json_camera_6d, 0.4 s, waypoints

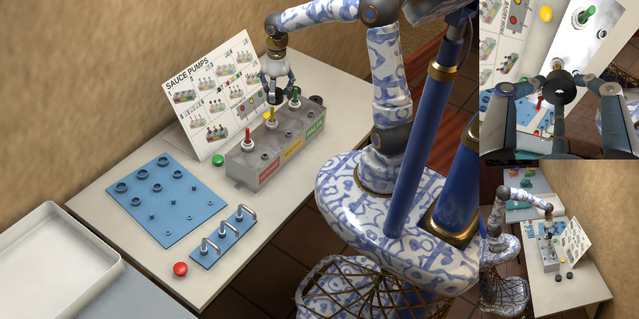R 112 -212 1735, 2 69 73, 73 48 -48, 50, tips 0 -32 147, 29 17 147, -29 17 147. Base. Camera 2153, -1 -69 -72
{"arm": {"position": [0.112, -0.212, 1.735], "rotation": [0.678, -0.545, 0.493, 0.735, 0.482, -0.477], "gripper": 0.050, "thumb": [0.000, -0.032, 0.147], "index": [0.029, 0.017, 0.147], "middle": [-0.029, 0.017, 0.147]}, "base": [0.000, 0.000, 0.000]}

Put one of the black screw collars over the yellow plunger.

{"arm": {"position": [0.108, -0.208, 1.736], "rotation": [0.672, -0.546, 0.500, 0.740, 0.484, -0.467], "gripper": 0.036, "thumb": [0.000, -0.025, 0.144], "index": [0.018, 0.012, 0.144], "middle": [-0.018, 0.012, 0.144]}, "base": [0.000, 0.000, 0.000]}
